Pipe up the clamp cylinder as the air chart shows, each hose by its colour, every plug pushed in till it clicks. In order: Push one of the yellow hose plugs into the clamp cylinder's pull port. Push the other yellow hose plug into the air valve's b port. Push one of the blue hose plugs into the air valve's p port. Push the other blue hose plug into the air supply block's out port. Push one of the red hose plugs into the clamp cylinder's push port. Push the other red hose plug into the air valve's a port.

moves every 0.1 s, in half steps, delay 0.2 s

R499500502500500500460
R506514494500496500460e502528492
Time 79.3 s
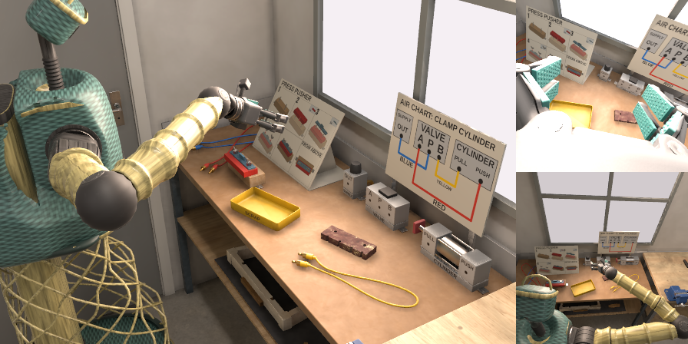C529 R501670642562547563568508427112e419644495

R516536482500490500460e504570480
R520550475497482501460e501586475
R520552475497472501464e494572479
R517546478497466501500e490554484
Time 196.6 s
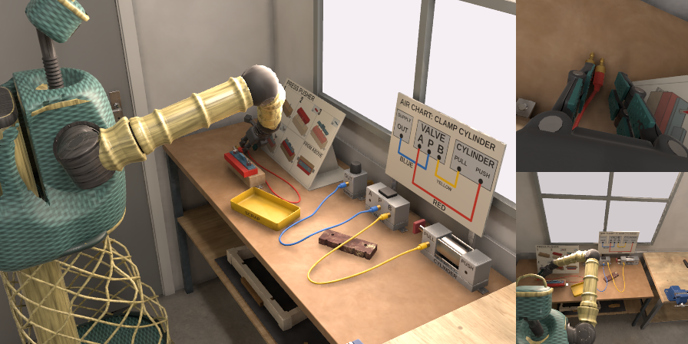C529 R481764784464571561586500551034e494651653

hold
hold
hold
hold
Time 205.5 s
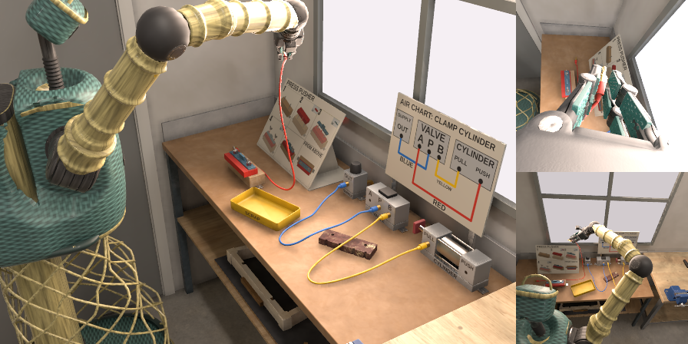C529 R516641702493567574600500509015e443586568

R547500402498516499500
R547506402498516499500
R545508403497516501500
R544508405497516501500e482512457
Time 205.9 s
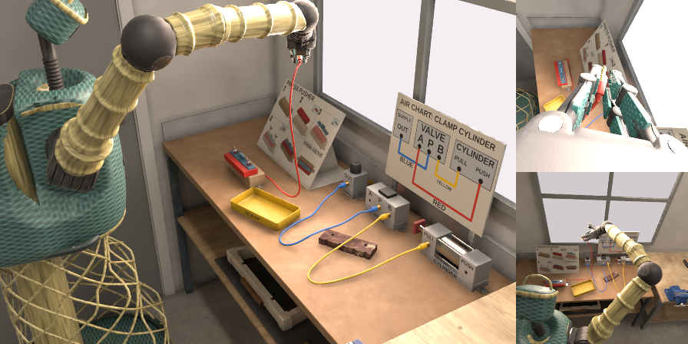C529 R527638680503567574600500497015e437587556

R545508403498516499500e484516457
R545508401498516499500e485514462
R545508401498516499500e485514466
R545508403498516499500e487514469
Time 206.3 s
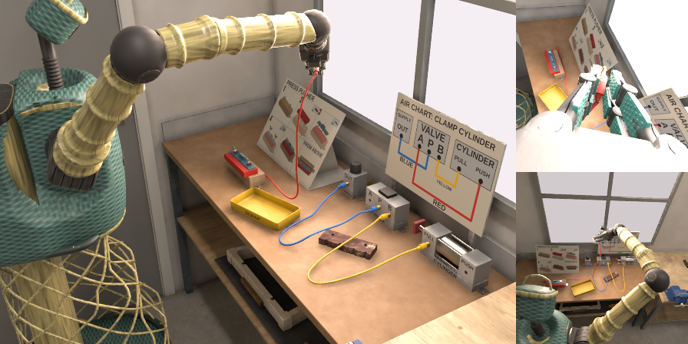C529 R537640658511568573599500484015e433590546

R544508405497516501500e490514472
R545508403497516501500
R547508402498516499500
R545508403498516499500
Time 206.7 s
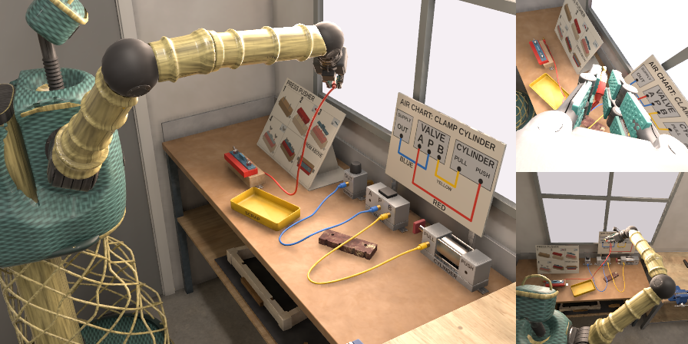C529 R547642636520568570596500473015e431594538

R545508403498516499500e498516479
R545508403498516499500e500518479
R545508403497516501500e503516484
R545508403497516501500e504516487
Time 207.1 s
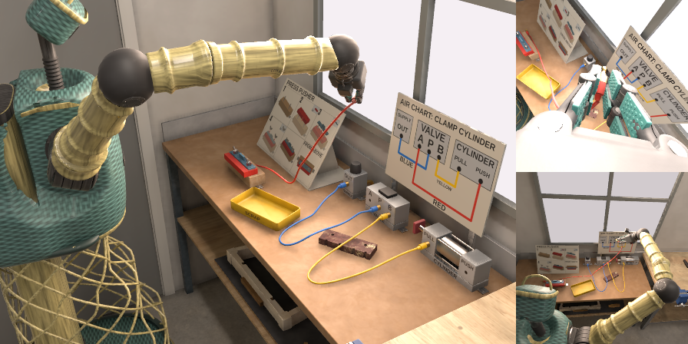C529 R558644614528568567592500461015e429598533

R545508403498516499500e508518488
R545512403498516499500e510518488
R544520405498516499500e514520490
R544534411498516499500e516524490
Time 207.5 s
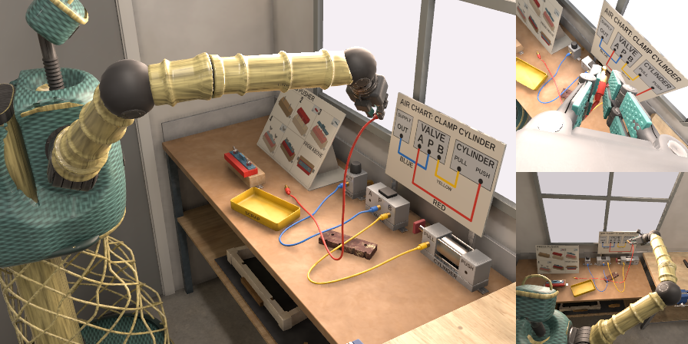C529 R568646592536569563587500451015e431602529

R542548417497518501500e518528489
R539564428497518501500
R533578439498516499500
R528590456498516499500
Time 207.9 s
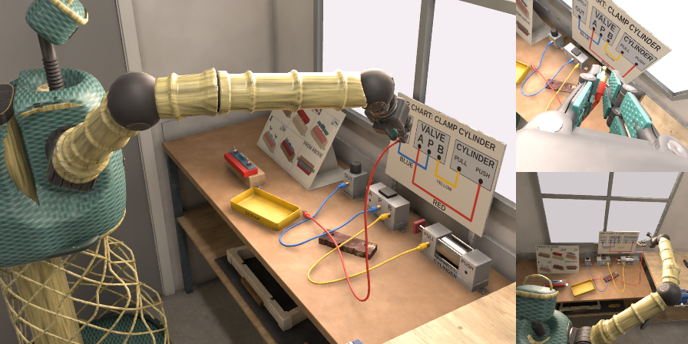C529 R579653572542570558580500440015e434608526

R522598469500516500500
R517604480500516500500e514530488
R514606488498516499500e516530488
R513606491498516499500e519528493
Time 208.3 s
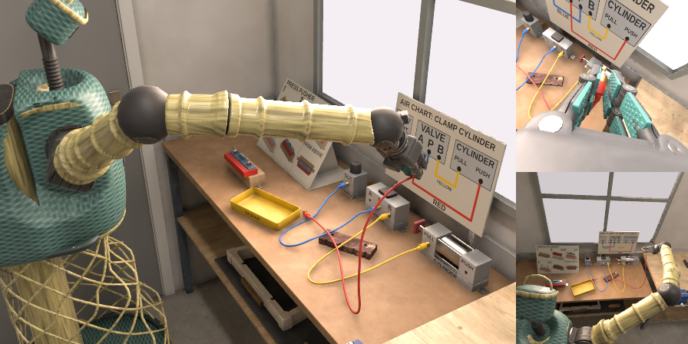C529 R586673561549570552572500431015e438614524

R513608491500516500500e521528498
R511608491500516500500e523530499
R511606491498516499500e525532499
R513606491498516499500e530536503
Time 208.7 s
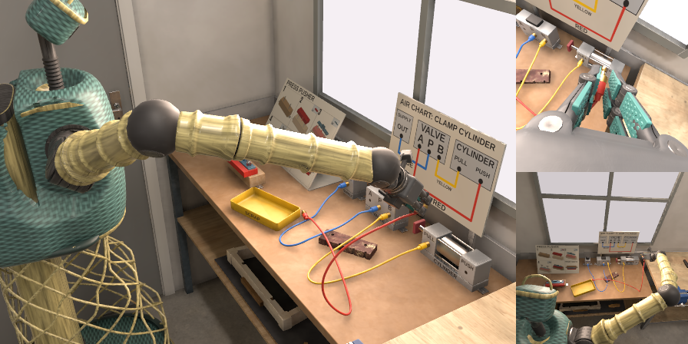C529 R589697558555571545564500423015e443621523

R515606492500516500500e534540506
R517604493500516500500e537544507
R520604496500514500500e541552509
R527602502500510500500e545560512
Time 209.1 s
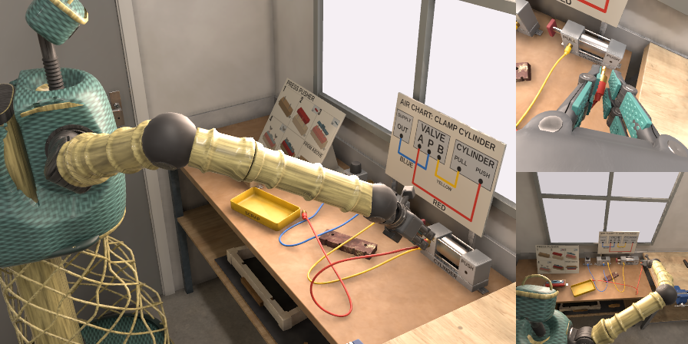C529 R593721555560571538554500416015e450629523

R533600508500508500500e549566517
R544584520e554564529
R554562529498502499500e555560538
R551534530
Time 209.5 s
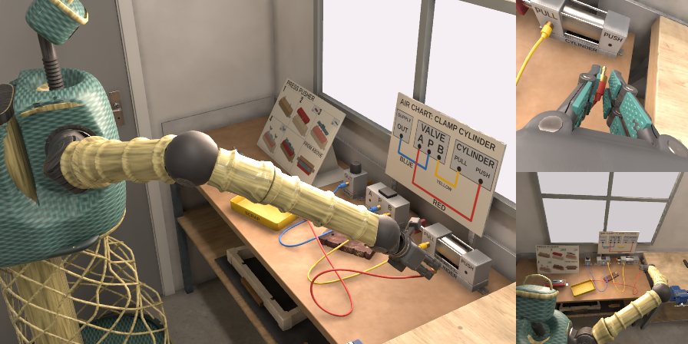C529 R599744555562571533546501411015e460642526

R540512525
R522498515501500498500
hold
hold
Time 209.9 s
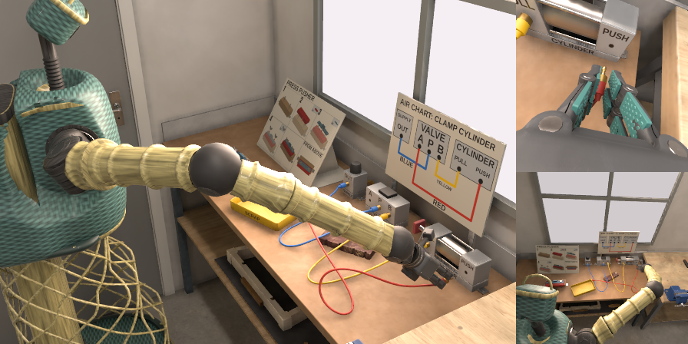C529 R610754560562572531545500411015e470652534

hold
hold
hold
R497496501
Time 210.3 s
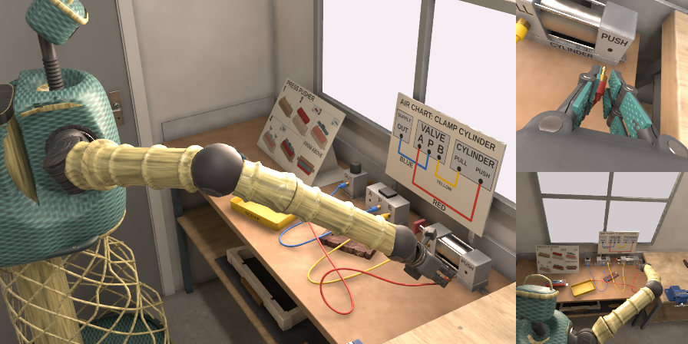C529 R611754561562571532545500411015e470652535

R497494501
hold
hold
hold
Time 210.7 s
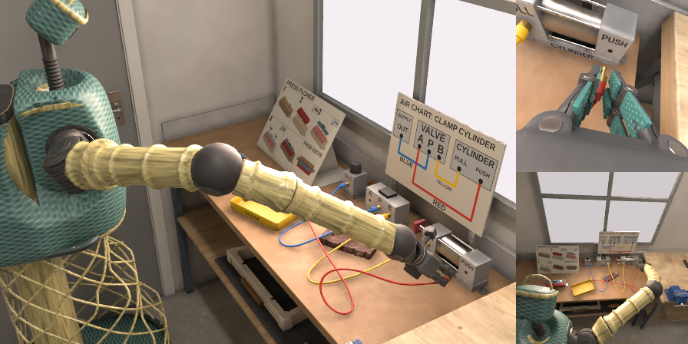C529 R610753561563571532545500411015e470652535

R516500509496500499500
R535502515493502496500
R540502519493502496500
R531500514495502496500
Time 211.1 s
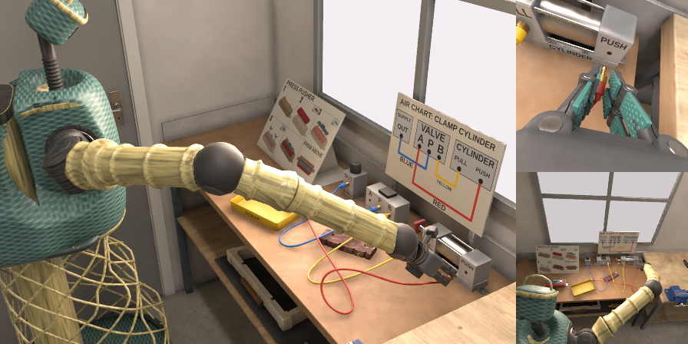C529 R613753562563571531545498411015e471652536

R523496513
R515498511
R510500507501500496500
R505498504502498494500
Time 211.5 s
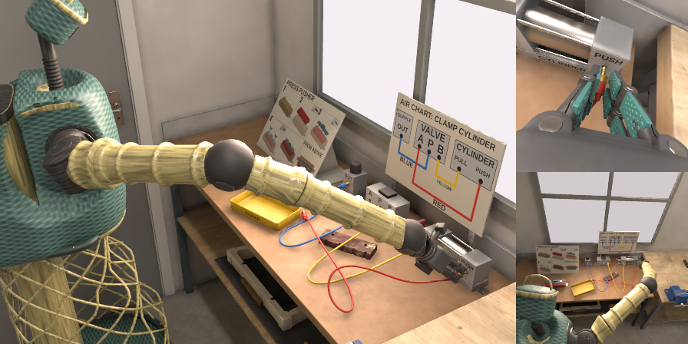C529 R620754565565571528544495410015e476655544

R503496503502498492500
R503496503502500492500
R505496506503500490500
R505496506503500490500
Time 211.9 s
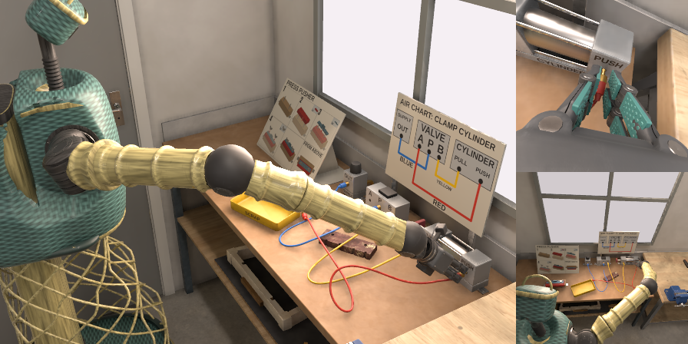C529 R620754565566569529545495411015e476657542

R506496506503500490500
R506494506503500490500
R506494506502500492500
R506494506502500492500
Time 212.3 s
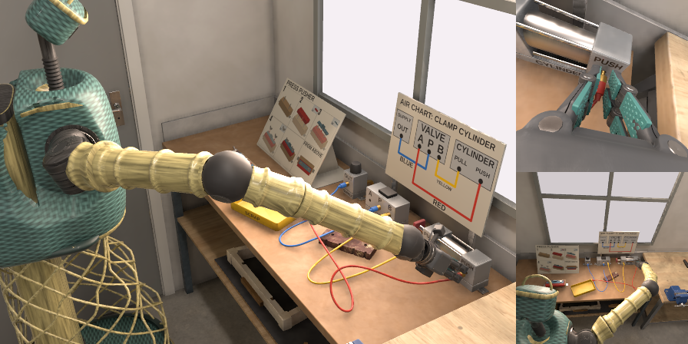C529 R621754565570565530544493411015e475659539

R506496506503500490500
R508496507
R514494510504498495500
R521494515
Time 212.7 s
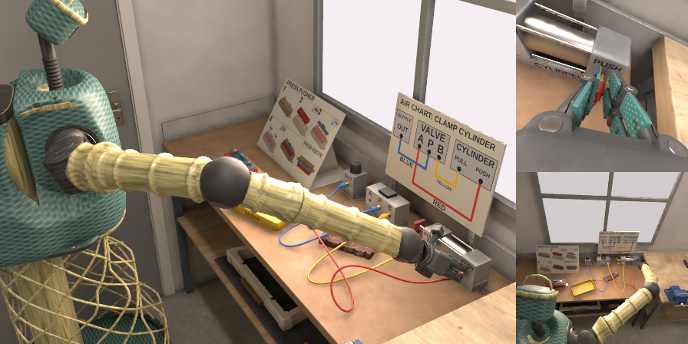C529 R621754566572562531544493411015e474662537

R524494516
R528492517
R528494517
hold
